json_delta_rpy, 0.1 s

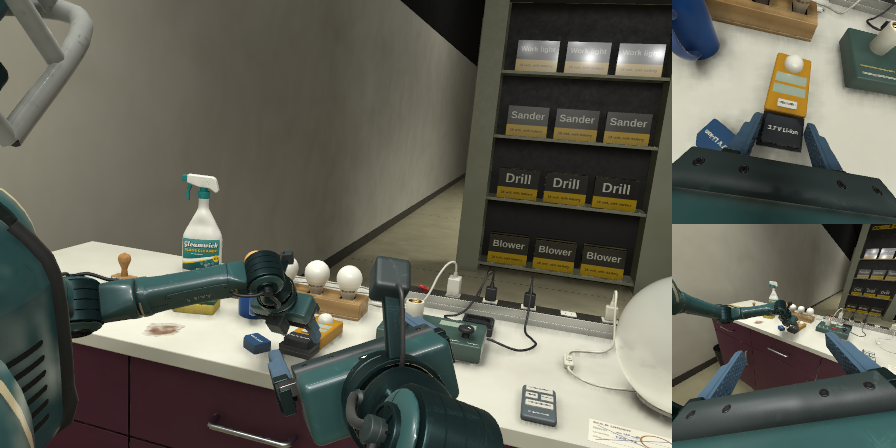R 385 -58 1162, 22 97 -11, 94 -18 28, 110. L 584 489 942, 53 44 -72, 64 -77 1, 59. Camera 147 -499 1368, 44 88 -19, 90 -44 7

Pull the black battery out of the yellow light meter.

{"left": {"position": {"x": 0.8, "y": -0.2, "z": -2.4}}}
